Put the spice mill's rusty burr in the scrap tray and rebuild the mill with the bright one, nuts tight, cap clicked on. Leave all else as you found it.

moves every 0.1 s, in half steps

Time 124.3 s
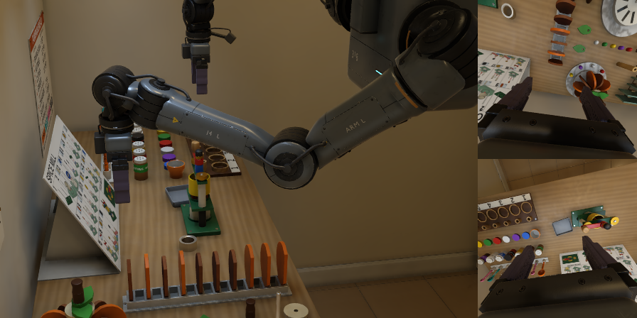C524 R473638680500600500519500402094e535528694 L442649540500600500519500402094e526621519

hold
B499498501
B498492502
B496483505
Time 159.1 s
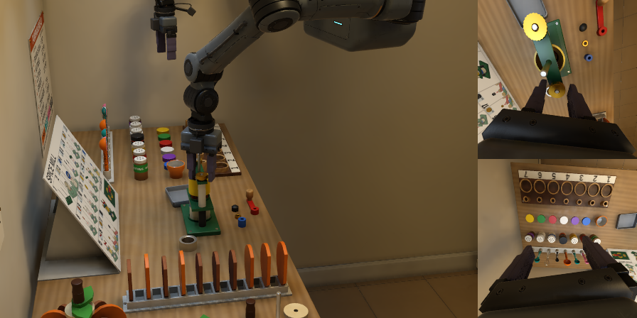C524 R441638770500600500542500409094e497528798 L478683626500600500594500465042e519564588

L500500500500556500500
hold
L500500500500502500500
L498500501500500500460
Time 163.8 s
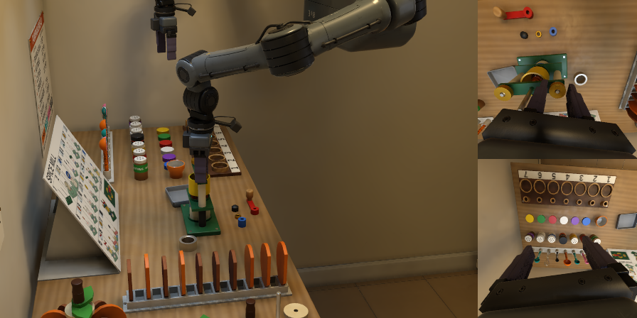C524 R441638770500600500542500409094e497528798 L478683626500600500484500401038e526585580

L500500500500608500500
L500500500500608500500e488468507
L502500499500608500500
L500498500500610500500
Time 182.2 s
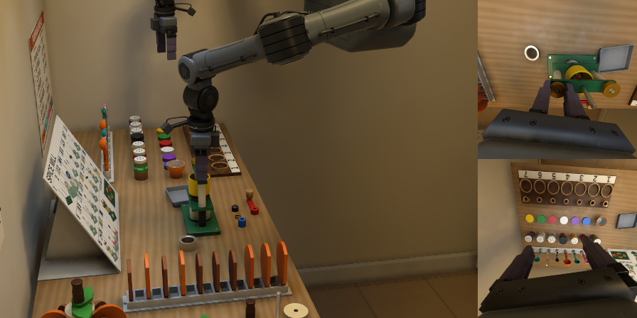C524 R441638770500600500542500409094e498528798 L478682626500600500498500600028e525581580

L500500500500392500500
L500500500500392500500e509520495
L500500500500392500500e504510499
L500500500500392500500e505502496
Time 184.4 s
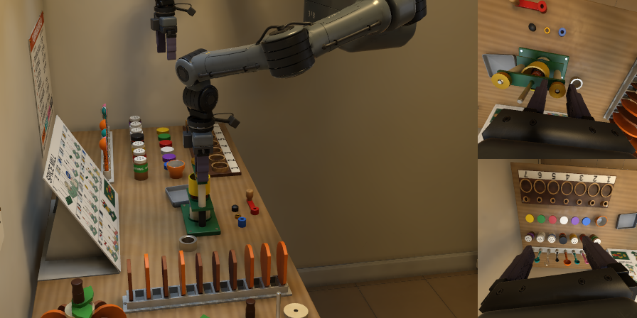C524 R441638770500600500542500409094e498528798 L478682626500600500518500402038e527587580

L500500500500592500500e493474501
L500500500500608500500
L500500500500608500500
L502500499500608500500e491468505
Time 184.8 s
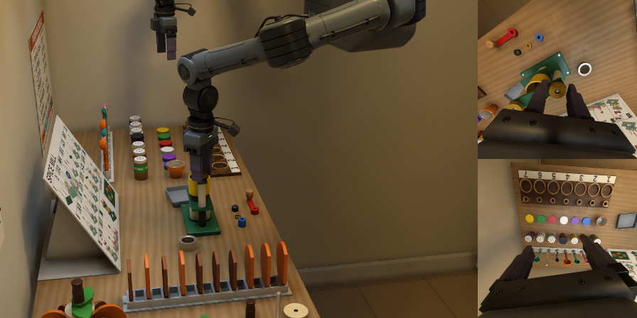C524 R441638770500600500542500409094e498528798 L478682626500600500445500416038e525581580

L502500499500608500500
L500498500500608500500
L500500500500608500500e489468511
L500500500500610500500
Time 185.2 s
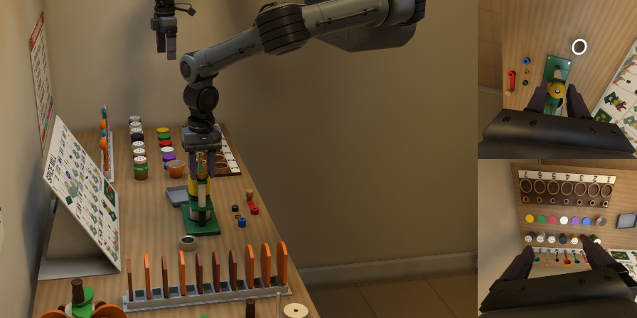C524 R441638770500600500542500409094e498528798 L478682626500600500401500484038e523574582

L498500501500608500500
L500500500500608500500
L500500500500608500500e486464518
L500498500500610500500
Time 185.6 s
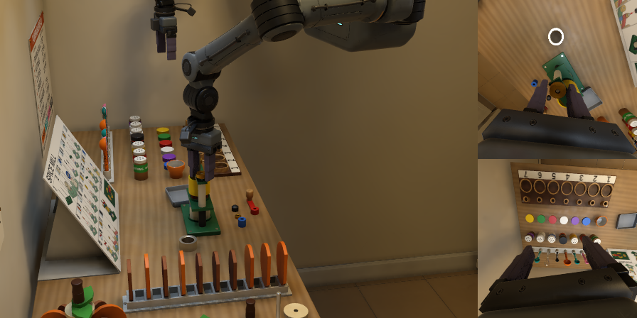C524 R441638769500600500542500409094e498528798 L478682626500600500422500563038e520567586

L500498500500610500500e493478508
L500500500500608500500e498496501
L500502500500606500500e500504497
L500500500500608500500e500502497
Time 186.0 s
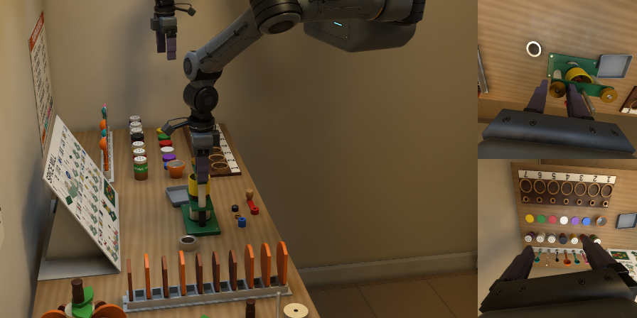C524 R441638769500600500542500409094e498528798 L478682626500600500484500599038e520565587

L500498500500608500500e499496498
L500500500500610500500e499496498
L500502500500610500500e499498498
L500500500500608500500e500502497
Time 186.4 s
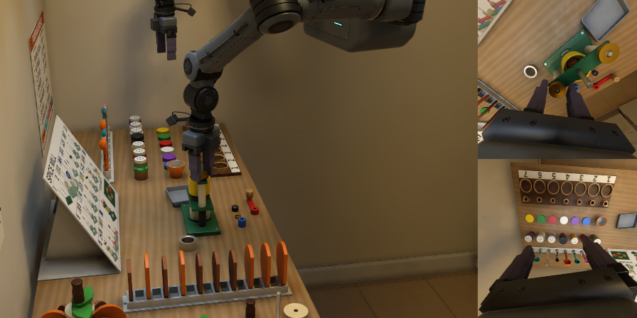C524 R441638770500600500542500409094e498528798 L478682626500600500562500578038e519564587

L498498501500608500500e499496498
L500500500500608500500e498494501
L500500500500608500500e500500500
L499500498500608500500
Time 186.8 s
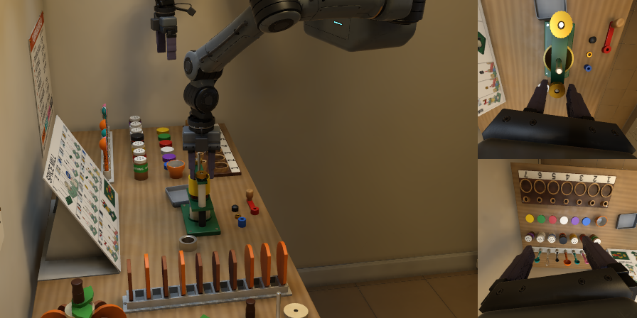C524 R441638770500600500542500409094e497528798 L478682626500600500600500496038e519564587

L500502500500602500500
L500500500500562500500
L501500502500522500500
hold
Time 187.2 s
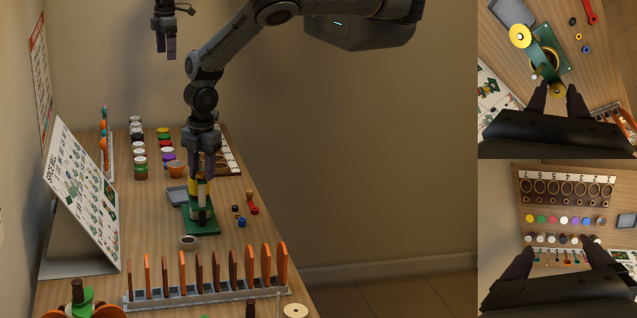C524 R441638770500600500542500409094e497528798 L478682626500600500586500449038e518560590

L500500500500498500462
L500500500500498500500
hold
hold
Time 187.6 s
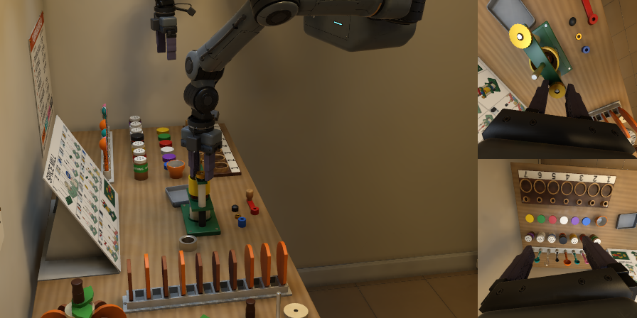C524 R441638770500600500542500409094e497528798 L478682626500600500587500450029e518561590

hold
hold
hold
hold
L500500500500456500500
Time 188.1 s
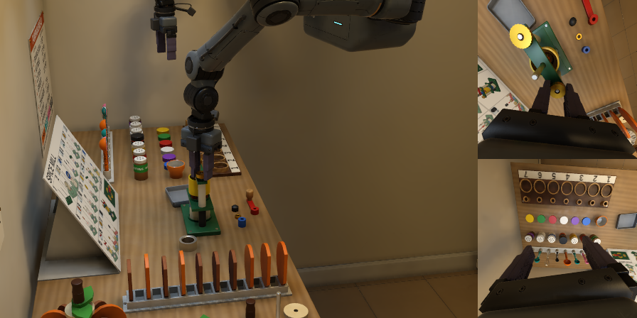C524 R441638770500600500542500409094e497528798 L478682626500600500589500454029e518561590

L500498500500412500500
L500498500500396500500
L500498500500396500500
L500498500500396500500
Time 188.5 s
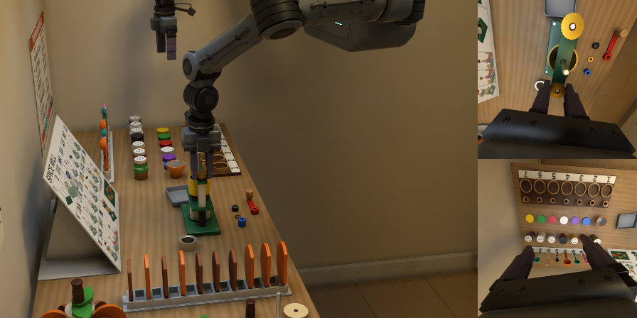C524 R441638770500600500542500409094e498528798 L478682626500600500595500530029e520567585

L500498500500396500500
L500498500501396502500
L500498500501396502500
L500498500500396500500
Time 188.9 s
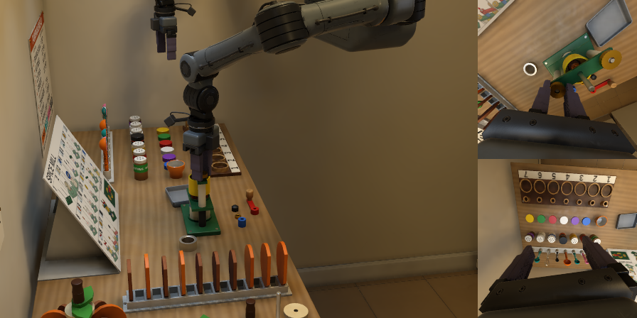C524 R441638770500600500542500409094e498528798 L477682626500600500545500589029e523574582

L500496500502396499500
L500496500500396500500
L500496500500396500500
L500496500501396502500
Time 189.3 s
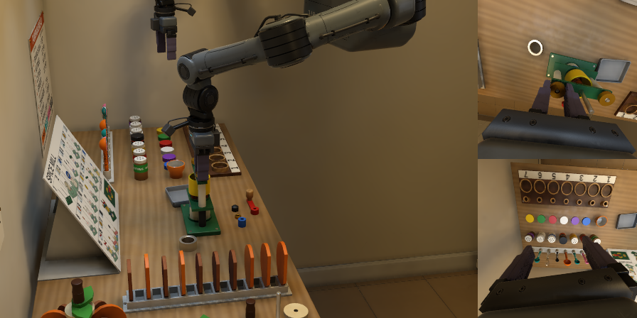C524 R441638770500600500542500409094e498528798 L477682626500600500467500594029e525581580

L500496500500396500500
L500496500502396499500e506520498
L500496500503396500500e502500496
L500496500500396500500
